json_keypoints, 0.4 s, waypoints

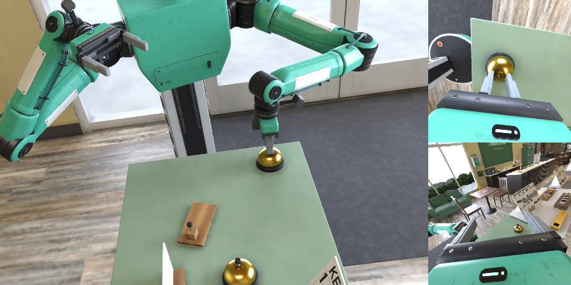R 481 -222 454, 82 54 -17, 55 -84 -3, 110. L 492 114 67, 0 0 -100, 95 -30 0, 27. Camera 1374 -256 878, -76 18 -63, 32 94 -12
{"right": {"points": [382.8, -286.9, 474.9, 445.7, -167.4, 455.6, 516.9, -276.1, 452.4]}, "left": {"points": [492.2, 114.1, 187.1, 514.3, 107.3, 67.0, 469.6, 121.4, 67.2]}}

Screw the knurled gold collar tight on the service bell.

{"right": {"points": [382.9, -286.9, 475.0, 445.8, -167.4, 455.7, 517.0, -276.1, 452.4]}, "left": {"points": [491.3, 114.3, 187.1, 505.3, 110.2, 67.2, 478.7, 118.5, 67.0]}}
